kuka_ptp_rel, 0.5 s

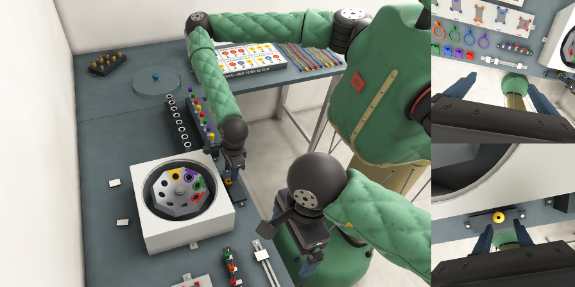R joints 84 36 -101 124 -103 81 -92, 570 -36 61, -1 0 -100, 4 -100 0, 44. L joints 108 71 -94 123 102 -98 52, 609 377 350, 0 0 -100, 0 -100 0, 110. Torso joints 692. Base. Camera 853 607 947, -23 -65 -73, -95 31 2

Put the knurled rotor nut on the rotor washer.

R: PTP_REL {A1 0.03, A2 -0.06, A3 0.28, A4 -0.30, A5 -0.07, A6 0.02, A7 1.13}
